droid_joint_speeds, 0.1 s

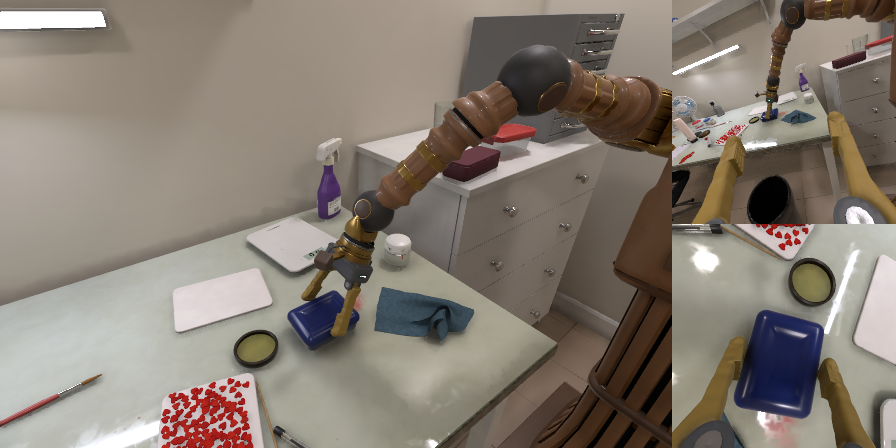R joints 112 6 -25 75 -104 23 -79, 624 -424 43, 48 -5 -87, 1 -100 6, 89. L joints 121 54 31 116 44 -44 33, 417 113 228, 10 -99 -7, -99 -10 -6, 100. Torso joints 315. Camera 875 3 507, -48 -73 -49, -83 56 -2

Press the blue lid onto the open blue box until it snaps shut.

[0.05, 0.28, 0.34, 0.08, 0.23, -0.22, -0.50, 0.21, 0.00, 0.00, -0.01, -0.01, -0.01, -0.01, 0.00, 0.00, 0.000]
